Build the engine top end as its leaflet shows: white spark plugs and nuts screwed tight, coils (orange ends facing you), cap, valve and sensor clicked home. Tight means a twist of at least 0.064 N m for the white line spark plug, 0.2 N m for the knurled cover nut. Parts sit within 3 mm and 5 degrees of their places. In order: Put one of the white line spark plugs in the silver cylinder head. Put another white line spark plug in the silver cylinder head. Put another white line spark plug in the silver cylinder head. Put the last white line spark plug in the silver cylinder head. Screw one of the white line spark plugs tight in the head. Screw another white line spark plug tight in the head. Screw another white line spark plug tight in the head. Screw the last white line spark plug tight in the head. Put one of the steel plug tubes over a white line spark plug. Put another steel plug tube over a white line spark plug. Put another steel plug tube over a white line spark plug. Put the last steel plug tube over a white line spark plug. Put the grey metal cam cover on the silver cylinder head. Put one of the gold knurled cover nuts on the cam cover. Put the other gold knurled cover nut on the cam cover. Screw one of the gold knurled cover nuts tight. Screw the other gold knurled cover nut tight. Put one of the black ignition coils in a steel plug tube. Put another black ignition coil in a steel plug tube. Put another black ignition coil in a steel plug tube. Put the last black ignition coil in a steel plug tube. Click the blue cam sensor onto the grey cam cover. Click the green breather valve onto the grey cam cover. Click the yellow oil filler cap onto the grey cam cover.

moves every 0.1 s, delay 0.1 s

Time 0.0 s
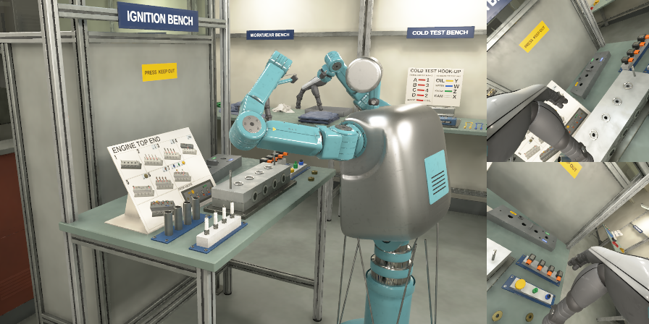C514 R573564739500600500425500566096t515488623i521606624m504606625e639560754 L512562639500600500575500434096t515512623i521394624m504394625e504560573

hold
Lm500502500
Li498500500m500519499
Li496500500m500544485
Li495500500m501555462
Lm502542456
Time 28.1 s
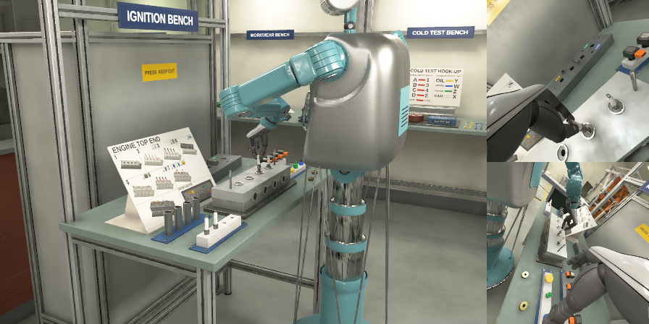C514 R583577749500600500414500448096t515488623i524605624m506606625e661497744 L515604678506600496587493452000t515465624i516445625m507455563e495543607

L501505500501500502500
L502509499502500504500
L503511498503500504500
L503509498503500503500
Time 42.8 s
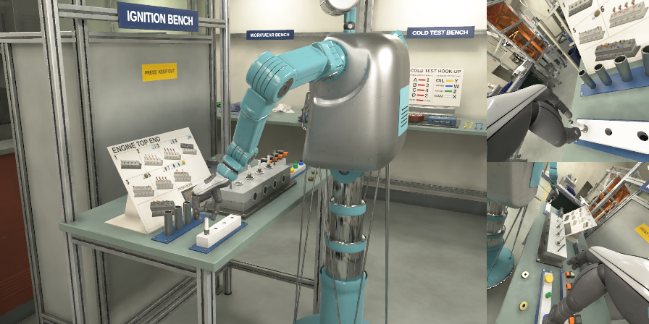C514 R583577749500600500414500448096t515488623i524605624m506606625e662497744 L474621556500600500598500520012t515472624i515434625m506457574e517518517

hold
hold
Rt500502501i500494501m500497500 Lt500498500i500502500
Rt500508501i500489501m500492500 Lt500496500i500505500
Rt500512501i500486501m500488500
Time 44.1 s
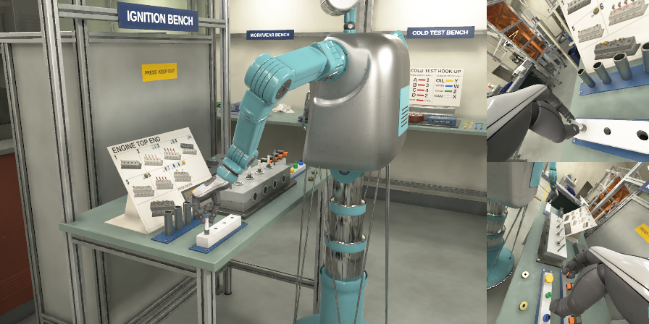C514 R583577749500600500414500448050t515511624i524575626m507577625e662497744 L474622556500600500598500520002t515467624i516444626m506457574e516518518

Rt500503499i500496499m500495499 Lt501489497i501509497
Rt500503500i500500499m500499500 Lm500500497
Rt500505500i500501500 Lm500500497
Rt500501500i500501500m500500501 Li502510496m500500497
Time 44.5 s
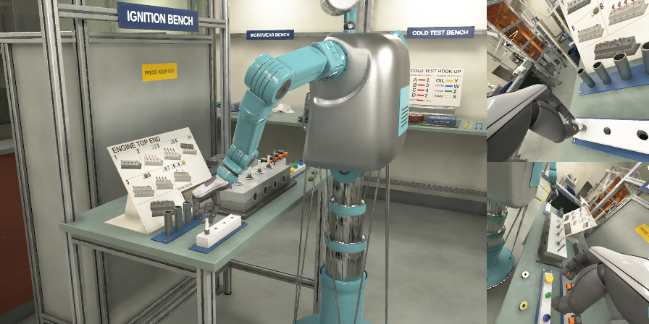C514 R583577749500600500414500448043t515516624i524573625m507574625e662497744 L474622556500600500598500520000t515465624i516444625m506456571e516518518

Rt500504499i500498500m500497499 Lm500500497
R498501498500498500500t500501500i500500501m500499500
R489504488500490500500t500502500i500501500m500501500 L500498500i501509497m500500497
R478508477500481500500 L500496500
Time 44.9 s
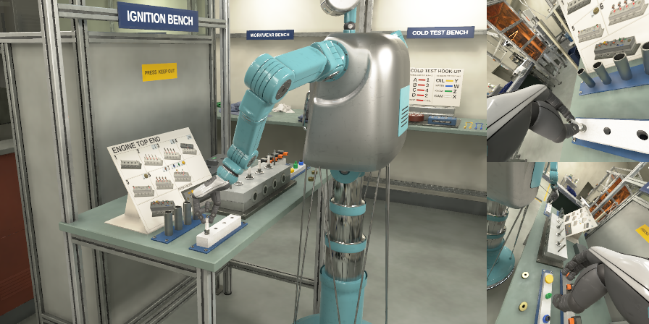C514 R582577748500600500416500446039t515519624i524573626m507573625e661497745 L474622556500600500598500520000t515465624i517445625m506456567e516518518

R469511468500475500500 L500489500
R465512462500471500500 L500482500m500500497
R464513460500469500500 L500479501
R464513460500469501500 L499478502
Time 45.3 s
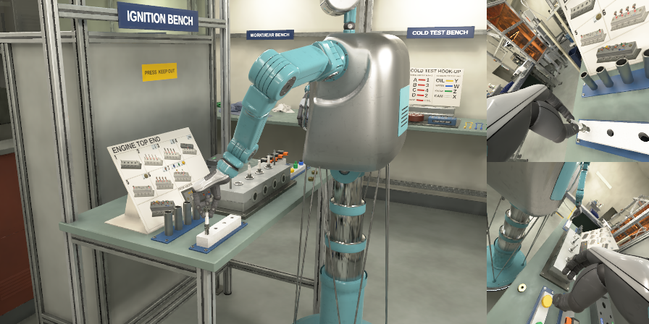C514 R569582734501600500443500418040t515519624i524574625m507574625e649509754 L474616556500600500598500520000t515465624i516445625m506456564e519516516

R463513461500469501500e440542512 L499477504500500499500m500499499
R463513460500469500500e434538506 L498474507500501498500e514494492
R463512460500469500500e430533499 L496467515501502496500
R464513459500469500500 L494460523501503495500
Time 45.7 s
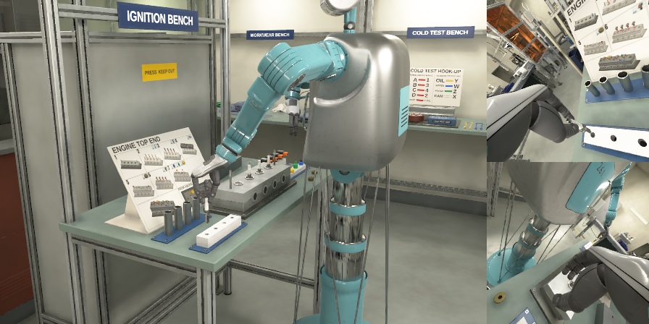C514 R553588717500600500486500401040t515519624i524574625m507574625e624527759 L473606559502600500598499519000t515465624i516445625m506455563e524512513

R463513460500469500500 L494458529501504494500
R463513460500469500500 L495460534501504493500
R463513460500469501500 L499467540501505493500
R463513459500469501500 L503475546501505493500
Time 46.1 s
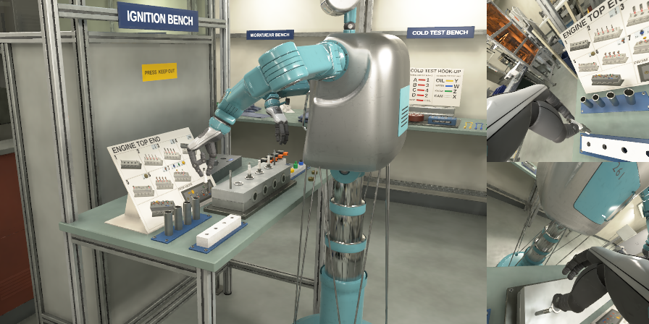C514 R537593700501600500532500405040t515519624i524574625m507574625e593539753 L471588572511599501599489513000t515465624i516445625m506455563e524511513

R463512459500469501500 L506485550501504493500
R464512460500470501500 L509493552501504493500
R468511465500473501500 L511498552500504494500
R475509471501478500500e462494453 L511499553500504494500e460505540
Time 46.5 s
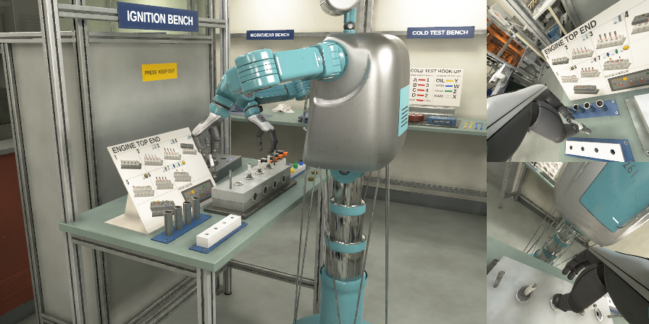C514 R521599683500600499570499429040t515519624i524574625m507574625e565543733 L475583593521598501598479507000t515465624i516445625m506455563e509514522

R485505483501488501500 L512500553501504494500e463502545
R495502495500496501500 L512501553501504493500e468504545
R500500500 L514503552501504493500
L516508550500504493500
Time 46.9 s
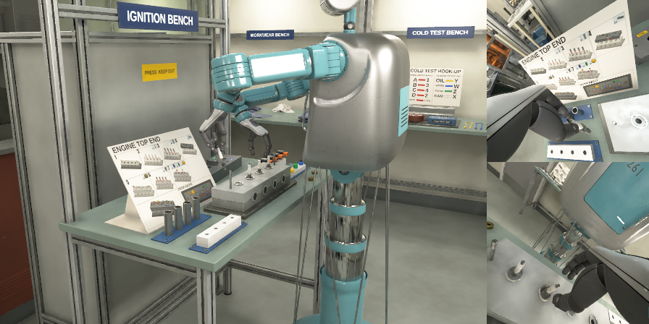C514 R516601677500600500581500441040t515519624i524574625m507574625e555541720 L481583616530595500595470501000t515465624i516445625m506455563e493516541

L519519543500505493500
L521529534501505493500
L520531521501504494500
L516527510500503496500e499513514
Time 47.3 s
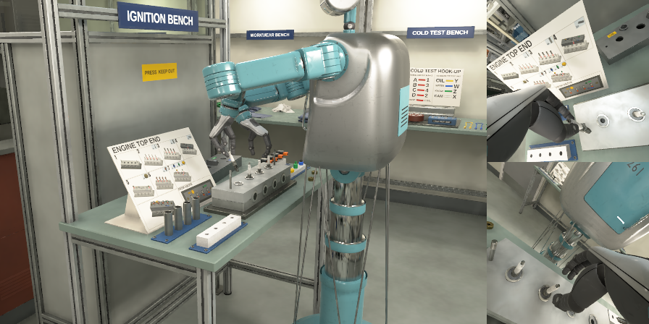C514 R516601677500600500581500441040t515519624i524574625m507574625e555541720 L489592633540592497592460494000t515465624i516445625m506455563e486523559

R500500500 L509516504e499505506
L503505501501500499500
hold
hold
